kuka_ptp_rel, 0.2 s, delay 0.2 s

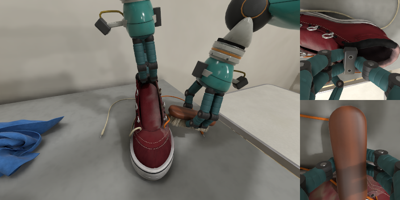R joints 61 62 -60 106 86 -69 -123, 439 -175 855, 2 30 -95, -100 7 0, 27, tips 0 -22 145, 12 22 146, -12 22 146. L joints 101 24 -81 74 92 -73 -113, 509 -78 951, 12 -15 -98, 99 -7 13, 12, tips 0 14 145, 12 -14 145, -12 -14 146. Torso joints 481. Base. Head -12 30. Camera 196 -19 1061, 85 -18 -50, -21 -98 0

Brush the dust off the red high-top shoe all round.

R: PTP_REL {A1 1.16, A2 -2.04, A3 0.43, A4 -5.42, A5 1.56, A6 -0.78, A7 -3.98}
R: GRIP(12.2)
L: PTP_REL {A1 0.02, A2 0.00, A3 -0.01, A4 0.06, A5 -0.01, A6 0.00, A7 0.06}
L: GRIP(0.0)
